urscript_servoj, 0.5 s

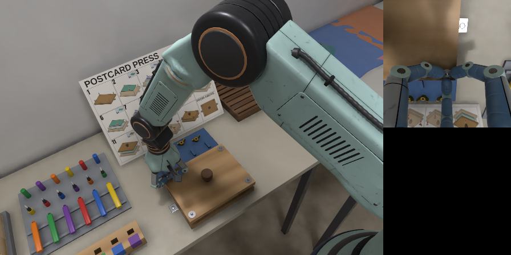R joints -29 50 94 -4 33 -34, 466 262 832, -1 0 -100, 40 92 0, 14, tips 0 -15 133, 13 7 132, -13 7 133. Torso joints 319. Base. Camera 0 334 1559, 63 -22 -75, -42 -90 -8
servoj([-0.5010, 0.8798, 1.6337, -0.0650, 0.5705, -0.6021])
rq_move(230)
set_thumb([0.000, -0.015, 0.133])
set_index([0.013, 0.007, 0.132])
set_middle([-0.013, 0.007, 0.133])
set_torso([0.319])
set_base([0.000, 0.000, 0.0000])

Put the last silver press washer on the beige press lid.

rq_move(212)
set_thumb([0.000, -0.020, 0.133])
set_index([0.017, 0.010, 0.133])
set_middle([-0.018, 0.010, 0.132])
